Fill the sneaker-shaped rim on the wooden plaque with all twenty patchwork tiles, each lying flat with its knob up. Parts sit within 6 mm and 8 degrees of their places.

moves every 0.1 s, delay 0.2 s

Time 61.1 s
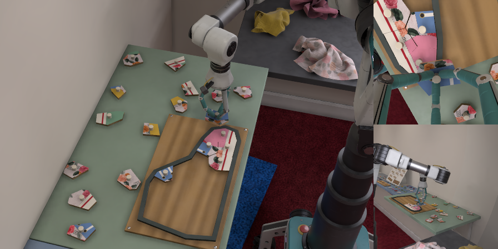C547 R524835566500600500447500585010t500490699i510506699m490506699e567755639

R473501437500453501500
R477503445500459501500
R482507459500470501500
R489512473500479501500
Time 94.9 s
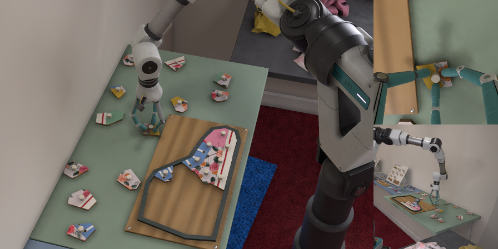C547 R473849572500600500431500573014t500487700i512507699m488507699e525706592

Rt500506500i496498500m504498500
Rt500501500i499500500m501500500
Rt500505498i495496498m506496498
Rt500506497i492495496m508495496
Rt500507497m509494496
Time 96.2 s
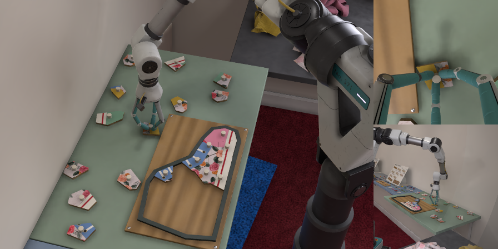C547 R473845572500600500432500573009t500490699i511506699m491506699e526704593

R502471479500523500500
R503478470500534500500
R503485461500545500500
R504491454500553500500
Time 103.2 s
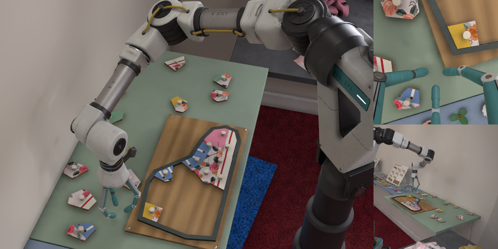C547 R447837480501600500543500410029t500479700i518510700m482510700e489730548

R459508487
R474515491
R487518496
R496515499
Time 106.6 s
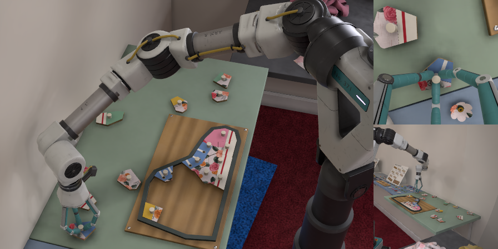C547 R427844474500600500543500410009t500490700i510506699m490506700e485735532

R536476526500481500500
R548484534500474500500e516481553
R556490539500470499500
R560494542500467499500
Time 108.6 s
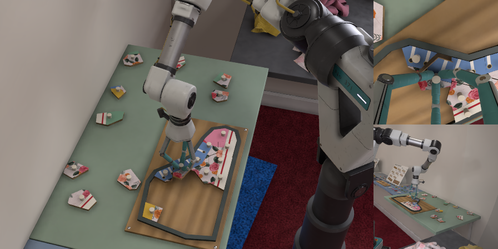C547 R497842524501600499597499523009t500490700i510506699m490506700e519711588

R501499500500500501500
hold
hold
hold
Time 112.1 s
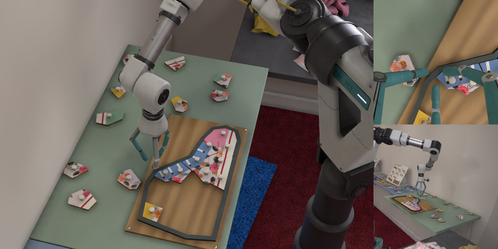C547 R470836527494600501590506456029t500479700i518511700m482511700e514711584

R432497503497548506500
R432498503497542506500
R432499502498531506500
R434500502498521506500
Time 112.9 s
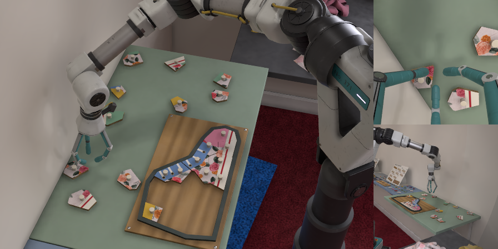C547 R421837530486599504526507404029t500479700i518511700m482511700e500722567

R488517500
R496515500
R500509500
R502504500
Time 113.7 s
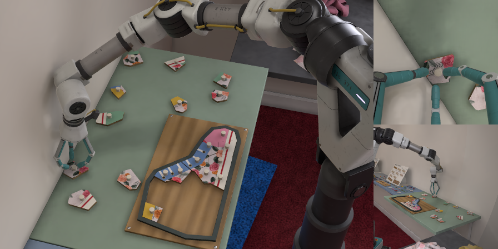C547 R414844530485599505526508404029t500479700i518511700m482511700e496728560

R502501499
R503507498
R503512498t500503499i497498499m504498499
R503513498t500507498i493495498m508495497
R503510499t500502499i498498499m503498499
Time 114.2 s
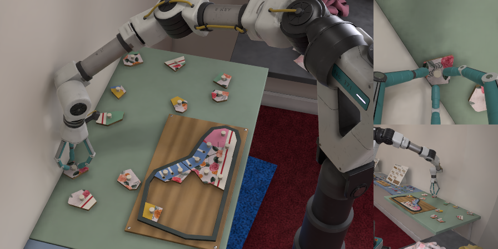C547 R414846530485599505526509404028t500480700i518510699m482510700e496729560

Rt500499501i501501501m499501501
R502501500
R501499499
Rt500503500i499499501m502499500
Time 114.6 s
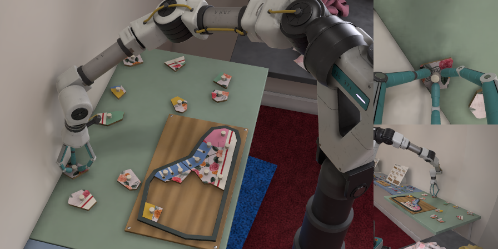C547 R415849530485599505526508404023t500481700i515509699m484509700e496730559

Rt500506500i497498501m505497500
hold
Rt500505500i495498500m505497500
Rt500500499i495498500m505497500
Ri495498500m501499500
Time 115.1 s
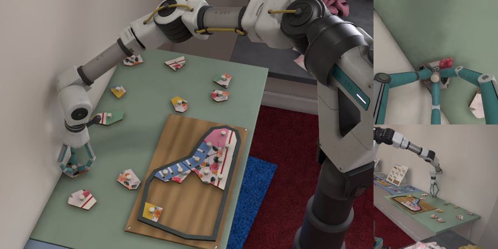C547 R415849530485599505526508404015t500486700i513507700m488507700e496730558

Rt500504499i498499500m503498499
Rt500509498i494497497m508495496
Rt500507499i497498498m507496497
hold
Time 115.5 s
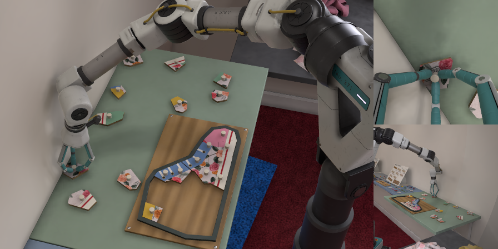C547 R415849530485599505526508404011t500487700i509506699m490506700e496730558

Ri496497499
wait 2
R502488499
R503477499e500487508
R508468499500500500500
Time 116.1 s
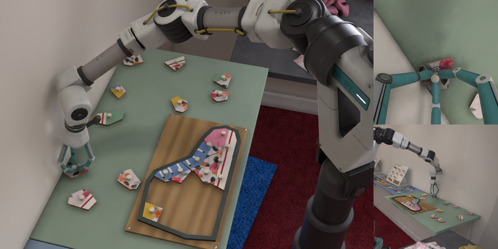C547 R415849530485599505526508404010t500488700i510505699m490506700e496730559

R517466498499500499500
R532471495499500498500
R546477492499499497500
R561485490500496496500
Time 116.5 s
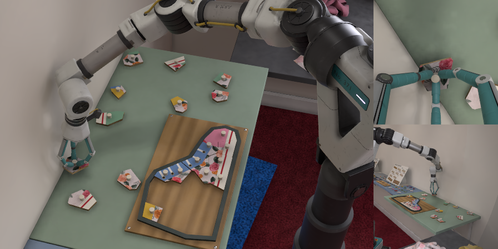C547 R419839529485599504526508404010t500488700i510506699m490506700e498723565

R571490489500491495500
R577494489501481494500
R579495488501471494500t500505498i494496497m506495497
R579496487502462494500t500506498m506494497
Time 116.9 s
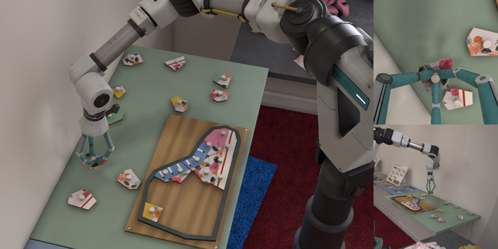C547 R441835526489599503535507407010t500488700i510506699m490506700e506717576

R579497487502455494500
R579498487502452494500i495497499m506495498
R579499488501450494500t500504499i496497499m505497498
R579500488500450495500
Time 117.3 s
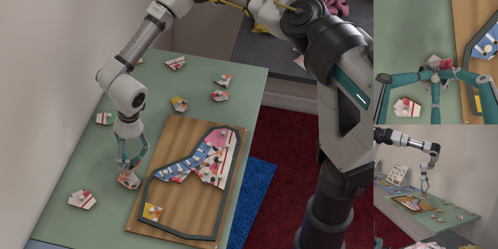C547 R464834522493600502570506429010t500488699i509505699m490505699e513713583

R577501488500451495500m505496498
R572502489500455496500
R562503490500461497500
R546507492500472499500
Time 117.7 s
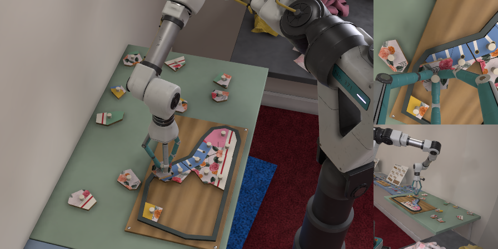C547 R490835518498600500598502479010t500488700i510505699m490506699e517711586

R531513494500481499500
R516518497e494506495
R507519498
R503514499
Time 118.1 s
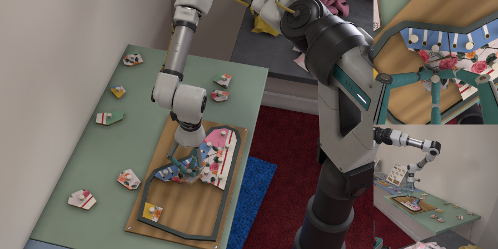C547 R505838515500600500599500512010t500488700i510505699m490505699e517713586

hold
hold
hold
hold
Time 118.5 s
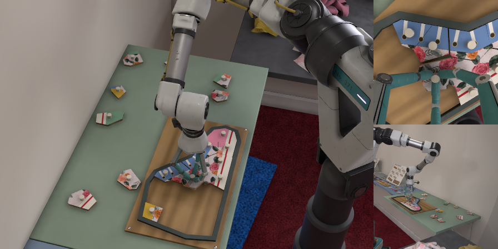C547 R506843515501600500599499513010t500488700i510505699m490505699e515715584

R501502500500498501500
R501504500499496501500
R502508500499496501500
R502509500498497501500
R501508501498499502500
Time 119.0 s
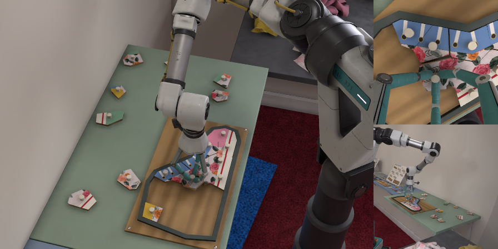C547 R506844515500600499599500516010t500488700i510505699m490505699e515715584

R501506502
R501503503
Rt500504499i497497499m503498499
Rt500501500i499499500m501499500
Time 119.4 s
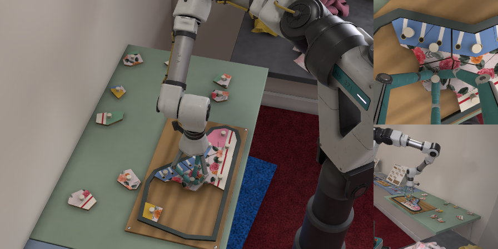C547 R506847516498600497598502518010t500488700i510505699m490505699e515715584

Rt500499500i501500500m499500500
Rt500498500i501501500m499500500
Rt500498500i502501500m498501500
Rt500498500i502501500
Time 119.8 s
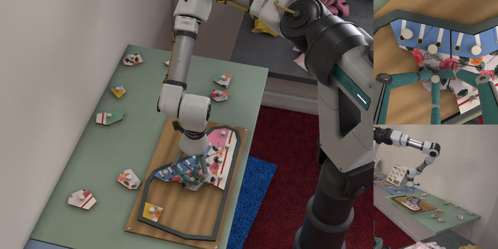C547 R506847516498600497598502517013t500486700i511506700m489506700e516715584

Rt500496500i504502500m496502500
Ri504502500
hold
hold
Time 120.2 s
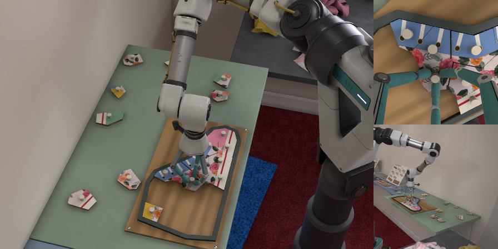C547 R506847516498600497598502517022t500482700i515508700m485508700e516715584

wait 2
R501482499t500497500i503502500m497502500
R501464499
R501450499501500500500
R502446500
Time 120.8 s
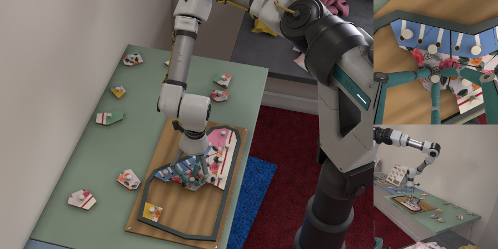C547 R506842516498600497598502517028t500479700i518510700m482510700e517713586

R502445499501500499500
R502445499501500499500
R502446499501500499500
R502446499502500499500
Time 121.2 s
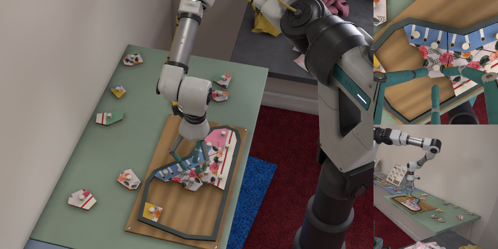C547 R506827516498600498598502517029t500479700i519511700m482510700e523704591

R501446499
R501449499501500499500
R501463499
R502480499
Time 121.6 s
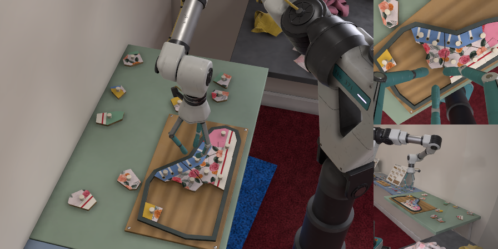C547 R506806516499600500598501517029t500479700i519511700m482510700e529698594

hold
hold
hold
hold
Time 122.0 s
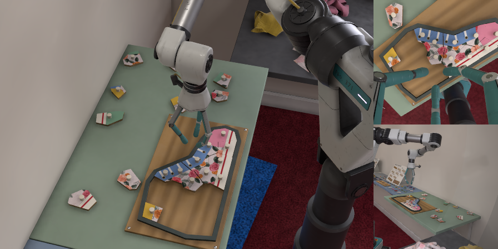C547 R506802516500600500598500517029t500479700i519511700m482510700e531697595

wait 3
R501501499
R501506499e503504501
R501514499e502511500
R501522499e501516500
R502525499e500517499
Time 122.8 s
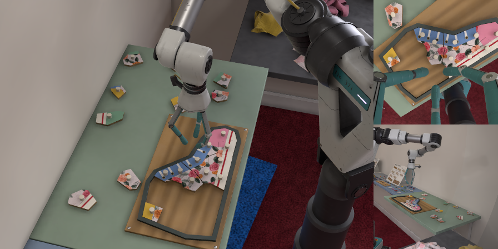C547 R506805516500600500598500517029t500479700i519511700m482510700e530698595

R501522499e500514499
R502515499e502510500
R501511499e503508501
R502510499e503508501
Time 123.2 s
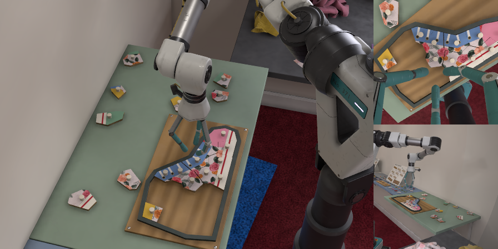C547 R506812516500600500598500517029t500479700i519511700m482510700e529704594

R501511499e503508500
R501510499e503508500
R501511499e503508501
R502511499e503509501
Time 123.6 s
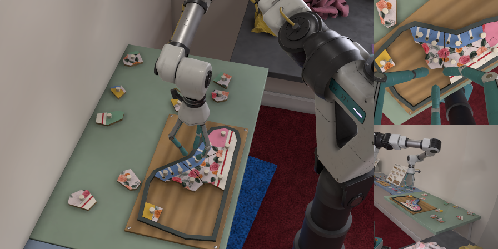C547 R506816516500600500598500517029t500479700i519511700m482510700e529708594

R502511499e503509501
R502511499e503509500
R501513499e502509500
R502513500e502509500
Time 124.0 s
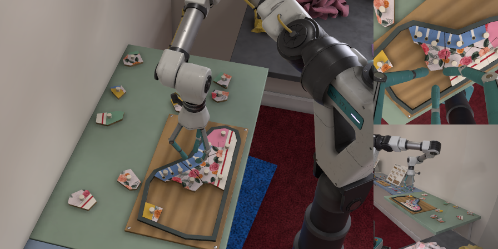C547 R506820516500600500598500517029t500479700i519511700m482510700e529712594

R501512500e503509500
R501515499e503511501
R502520499e501516500
R502521499e501516500
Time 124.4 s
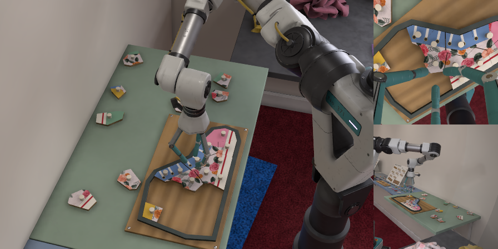C547 R506824516500600500598500517029t500479700i519511700m482510700e529716594

R501519499e501515500
R501516499e502511500
R502512499e503509501
Re503503501
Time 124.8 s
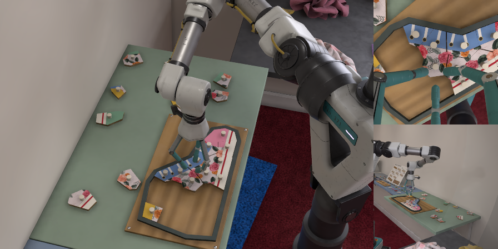C547 R506832516500600500598500517029t500479700i519511700m482510700e528722594

hold
R501499499
hold
hold
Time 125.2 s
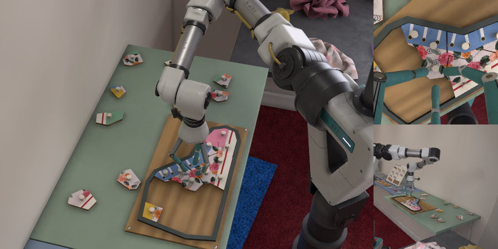C547 R506833516500600500598500517029t500479700i519511700m482510700e528724594

B500497498
B498489489
B496476475
B494463462
B493451452
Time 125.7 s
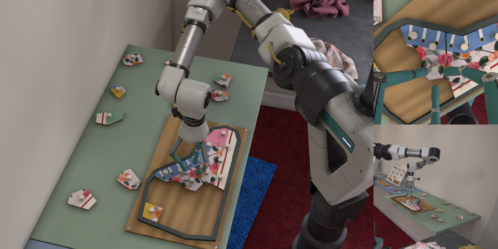C547 R507833522500600500599500514029t500479700i519511700m482510700e532723600

B495442446
B501434446
B506431445
B503439446
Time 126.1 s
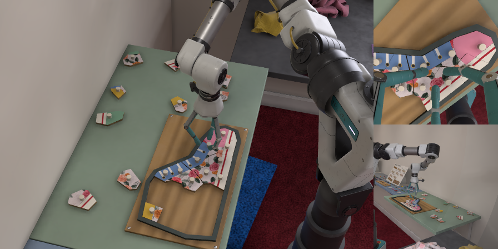C547 R519831554498600501600502499029t500479700i519511700m482510700e554721628

B496456453
B494473464
B494488477
hold
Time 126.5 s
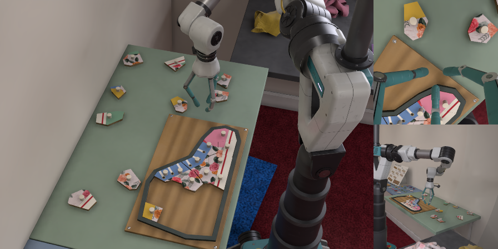C547 R520834590500600498599500486029t500479700i519511700m482510700e567723655

hold
hold
hold
hold
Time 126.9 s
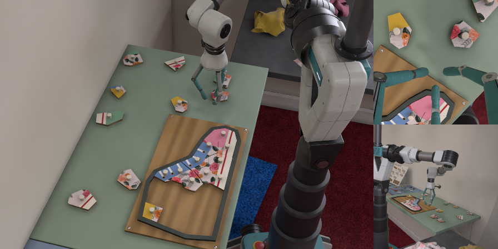C547 R524832588499600500599501484029t500479700i519511700m482510700e569725654

hold
hold
hold
hold
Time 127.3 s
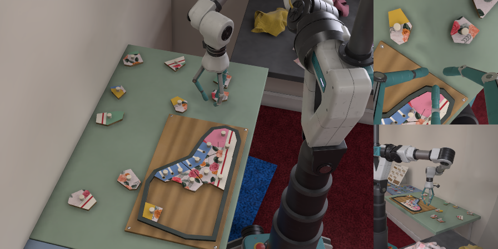C547 R524833589499600500599501484029t500479700i519511700m482510700e570724656

hold
R495502502500495500500 B500500500
R489503504500488500500
R479504508500476501500
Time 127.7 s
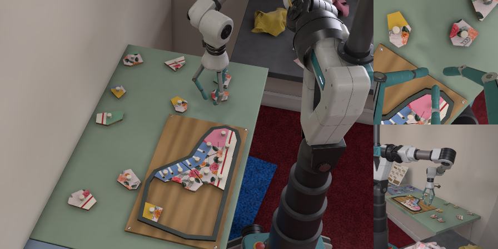C547 R524833589499600500599500484029t500479700i519511700m482510700e570724656

R470505511501465501500
R461505514501454502500
R455506516502447502500
R452506517502442502500
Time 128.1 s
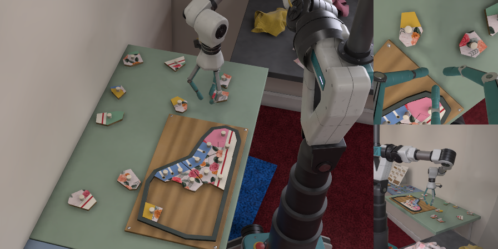C547 R517833592499600500599501513029t500479700i519511700m482510700e568728655

R450507518503440502500
R450506517503439502500
R450505518503439502500
R450504517504439502500
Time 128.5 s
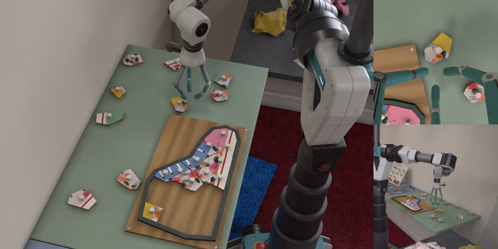C547 R501835597497600501570502572029t500479700i519511700m482510700e563735654

R450502518504439502500
R450502517505439502500
R450501518505440502500
R450502518505440502500
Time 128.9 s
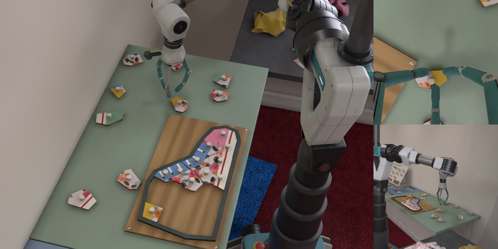C547 R484836603494600501506499600030t500479700i519511700m482510700e556743652

R450502518506441502500
R450503518506445501500e479509491
R451504517506452501500e478509490
R450504518504465501500
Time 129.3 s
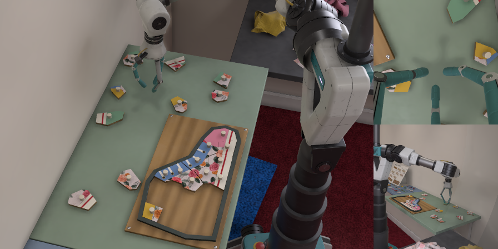C547 R468836609491600502441493581029t500479700i519511700m482510700e549750648

R451505517503477502500
R455505516502488502500
R461506514
R471511510501498501500
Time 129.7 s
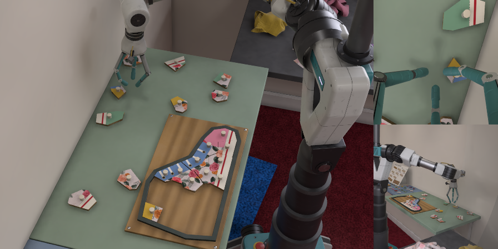C547 R450837615489599502414490550029t500479700i519511700m482510700e539755643

R480517507
R489521504
R494519503
R497513502
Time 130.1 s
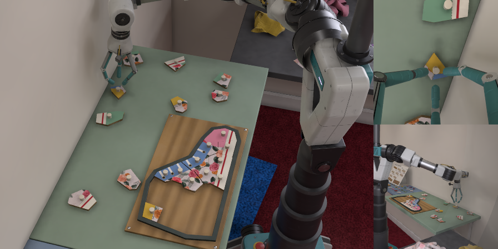C547 R442840618489599503413489548029t500479700i519511700m482510700e534758639

hold
R499504501
hold
hold
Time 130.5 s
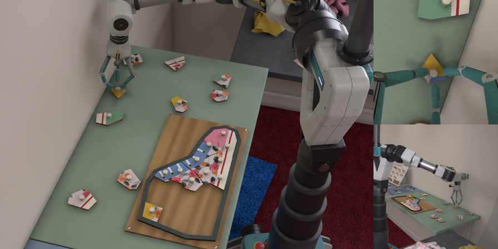C547 R442843618488599503413488548029t500479700i519511700m482510700e533759639

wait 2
R497503502
R496505503
R496505503
hold
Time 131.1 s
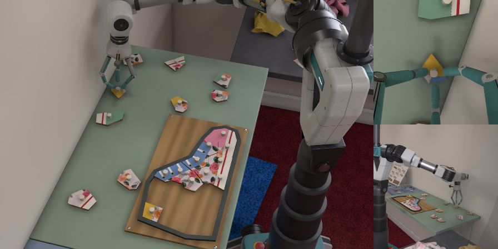C547 R441844618488599503413488548029t500479700i519511700m482510700e533759639

hold
hold
R500508501
R501513500t500502500i498499500m502499500
R501516500t500505498i494497498m507496498
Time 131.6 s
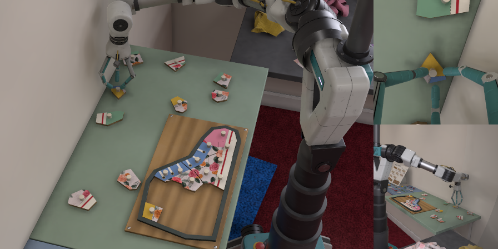C547 R441844619488599503413488548029t500479700i519511700m482510700e533760638

R499514501t500502500i498499500m502499500
R499511501
hold
Rm499501500
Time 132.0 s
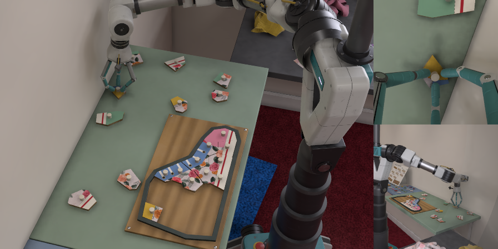C547 R442849618488599503413488548023t500481700i516509699m485508700e533761638

hold
Rt500506500i495497500m505497500
Rm505497500
Rt500506500m505497500
Rt500506500i495497500m505497500
